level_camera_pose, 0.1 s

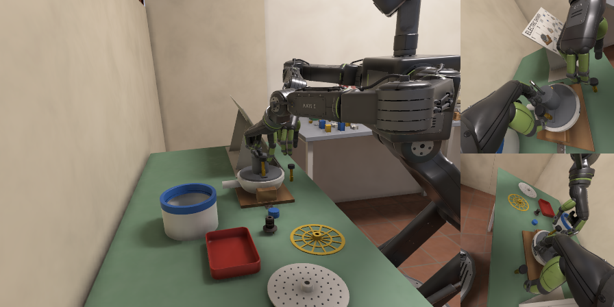R 191 330 1037, 0 100 0, -48 0 -88, 68, tips 15 5 124, 24 89 126, 6 89 126, -10 40 66, -22 39 59. L 81 309 911, -3 99 13, 57 12 -82, 32, tips 15 -23 124, 24 -71 125, 7 -71 125, -10 -40 66, -21 -39 59. Base. Camera 457, -2 31 95, 100 7 0
R548583509500600500452500412068t500500500i500500500m500500500r500500500l500500500 L520577478497599513557512418032t500500500i500500500m500500500r500500500l500500500 B500500500

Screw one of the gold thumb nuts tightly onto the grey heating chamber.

Ri500499500l500500499 L520577478499600505578504437033i500501500r500499499
